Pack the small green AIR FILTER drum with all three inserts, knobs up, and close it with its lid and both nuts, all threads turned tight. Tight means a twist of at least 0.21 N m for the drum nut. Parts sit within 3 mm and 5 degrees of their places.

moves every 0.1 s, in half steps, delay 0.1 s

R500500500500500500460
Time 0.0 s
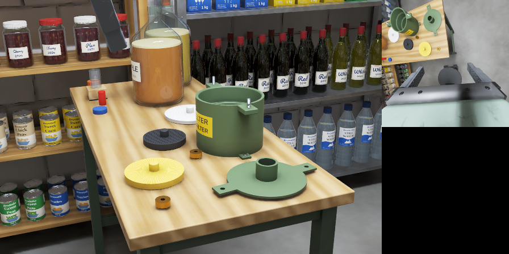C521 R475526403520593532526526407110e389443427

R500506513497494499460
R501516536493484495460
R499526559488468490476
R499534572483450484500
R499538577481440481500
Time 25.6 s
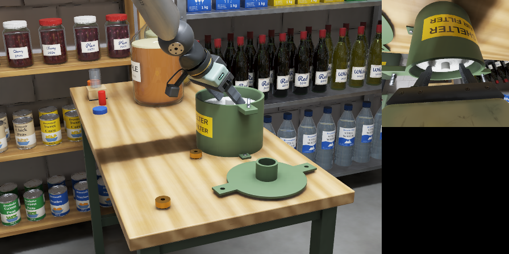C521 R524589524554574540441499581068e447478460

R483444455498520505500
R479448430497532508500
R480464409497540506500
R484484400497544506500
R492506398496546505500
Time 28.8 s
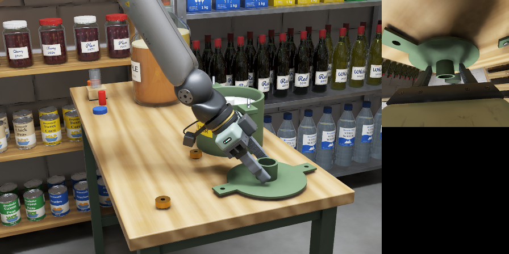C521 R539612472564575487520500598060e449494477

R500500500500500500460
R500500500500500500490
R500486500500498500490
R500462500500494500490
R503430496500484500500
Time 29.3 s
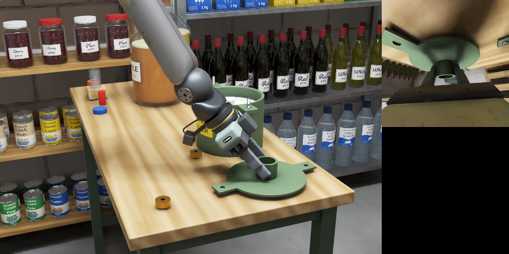C521 R539609472564576488518500598044e448491476

R504406491500472500500
R504392491500462500500
R504390500499456498500
R499396516501454497500
R494404532502452499500
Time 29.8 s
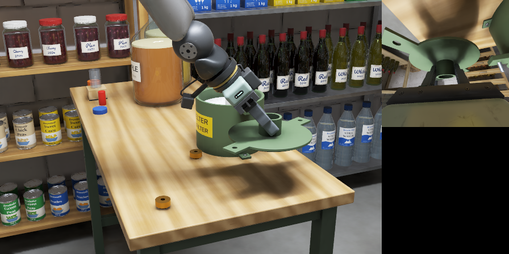C521 R540585471565576508487500599044e444474456

R489414553500450500500
R483428572500450500500
R478442584502452499500
R476452589501452497500
R476460596501452497500
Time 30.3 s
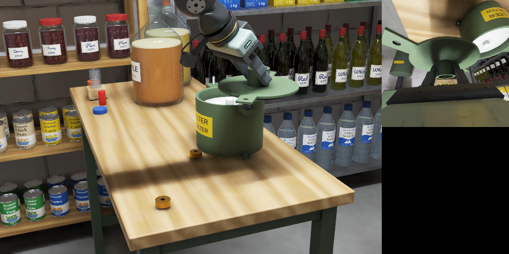C521 R534564491552576539439500580044e439465434

R474470602502454499500
R473480600500454500500
R473492600500454500500e531528508
R475510590502458499500e539538509
R480532574502464499500e544548506
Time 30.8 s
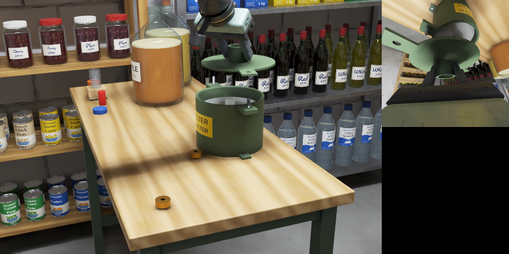C521 R526561518530576558411500546044e446472434

R486546550502472499500e543550505
R492552527500484500500
R496548509500492500500
R499536503
R500520500
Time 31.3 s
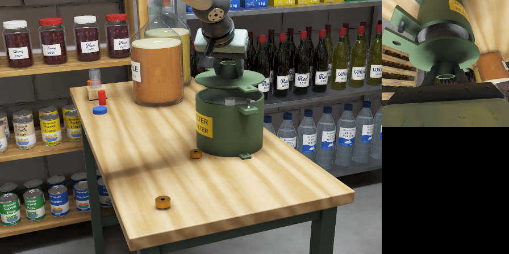C521 R523573525521576562405500532044e454482436

R497506499
hold
hold
hold
R500500500503500501500
R502504499
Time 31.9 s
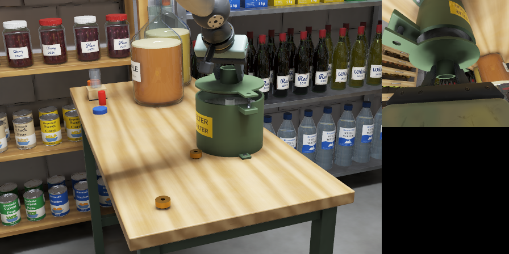C521 R523575525521575562405500532044e455484435

R501508497
R499508498502500499500
R500508500
R502508499
R500508500
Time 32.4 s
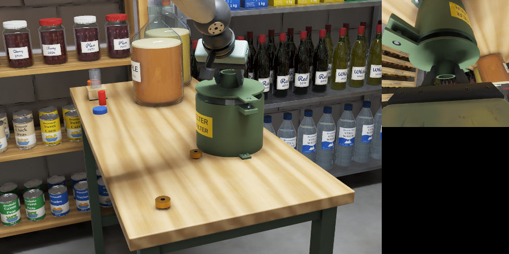C521 R523578525521575563405500532044e457486434

R499508498
R499508498
R500508500
R500508500
R500508500
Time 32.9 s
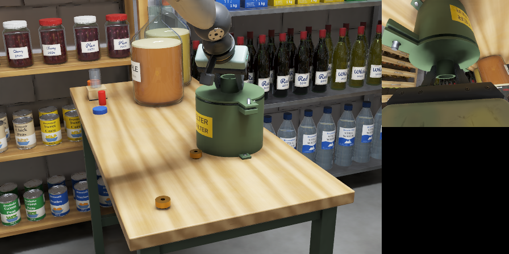C521 R523581525521575563405500532044e458488434

R499504498
hold
hold
hold
R500500500500500500516
hold
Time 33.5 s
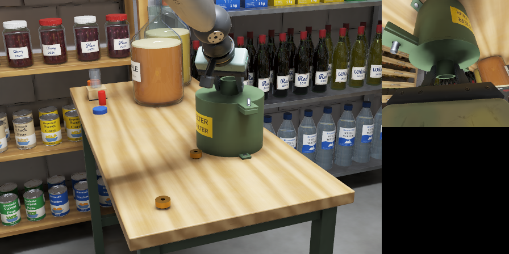C521 R523582525521575563405500532058e458488434

hold
hold
R495490496501502502500
R490468485499504503500
R474458464498508501500
R450468443496516502500
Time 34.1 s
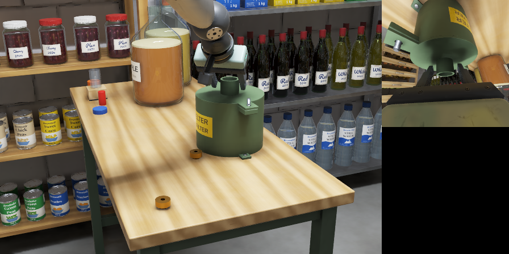C521 R522577522522575562406499534060e454482432

R432492430496524502500
R423524430495530503500
R423550434495532503500
R426562440496532502500
R435568448498530501500
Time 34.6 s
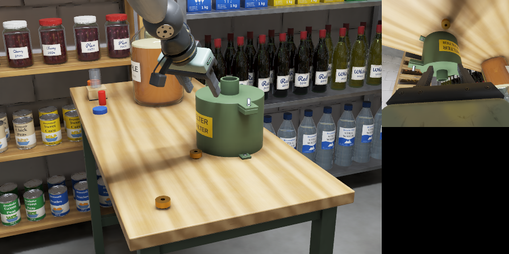C521 R503582503536578552418500557060e443470425

R448570461500526500500
R467564476500518500500
R482552487500510500500e532538492
R492536497500504500500e524528494
R497516499e511512499
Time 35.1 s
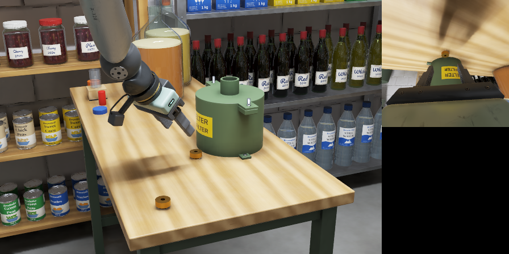C521 R493598495545578544430500571060e449477422

R500502500e501502502
Re498498501
hold
R508508507496500505492
R518522518489500510500
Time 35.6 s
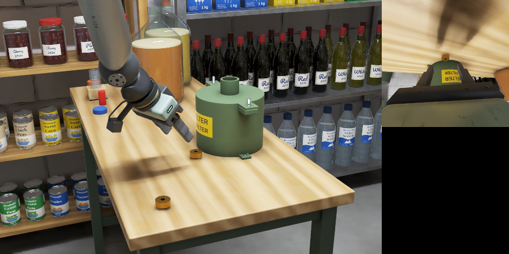C521 R493600495544578544430500572059e450478424

R526532525483500515500
R529536525481500519500
R527536526482502521500
R524538524482502518500
R519538519485500515500
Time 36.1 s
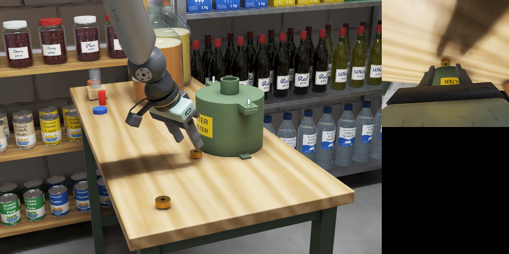C521 R500609502531590530430500572052e448479457

R514534513491500509500
R507526505
R503514501498500501500
hold
hold
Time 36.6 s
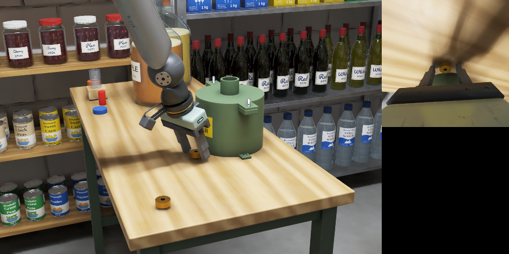C521 R502616505526593525430500572052e448483466

hold
R500500500500500500460
R500500500500500500460
R500500500500500500460
R500500500500500500490
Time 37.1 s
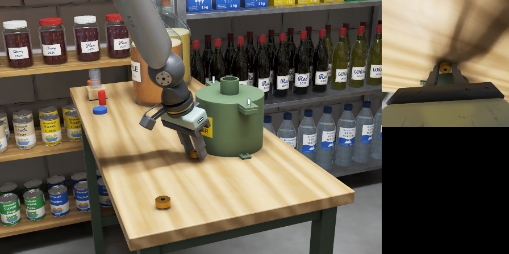C521 R502616504526593525430500572029e448483466

R500496500500500500490
R500474500500500500490
R502446499e466462509
R508414494500498500500e449446511
R512392489e437436506
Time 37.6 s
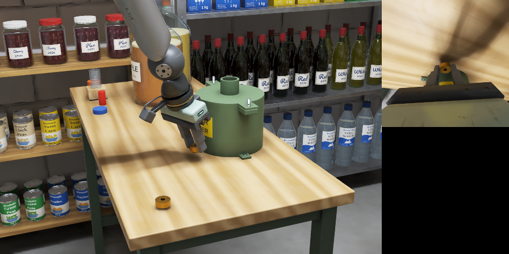C521 R503608504526593525430500572029e441476467

R517380485500498500500e436440499
R526380484500498500500e441448495
R537384485500498500500
R547390487
R564408489500498500500
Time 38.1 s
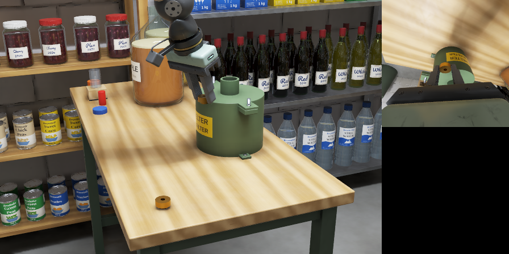C521 R510575500525593526429500570029e428463465

R580430494500496500500
R582468498500496500500
R573502498500496500500
R549530499
R525544500500498500500
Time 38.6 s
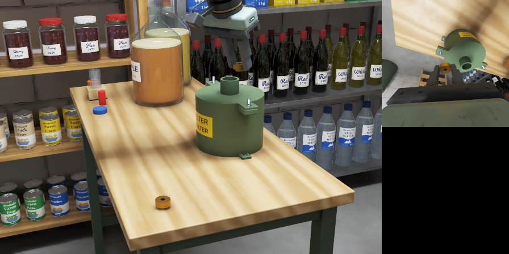C521 R530565500524594526426500568029e438472465

R508542503
R503532501
R499516498
hold
hold
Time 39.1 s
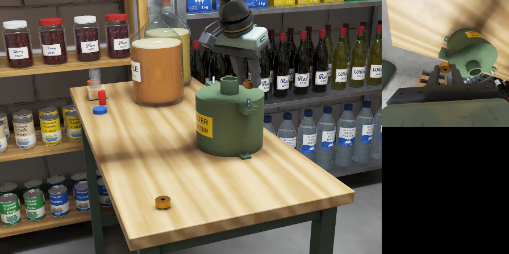C521 R532573500523594526426500567029e441475465

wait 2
R500504500
R500508500
R500512500501500497500
R498510501
R498510501
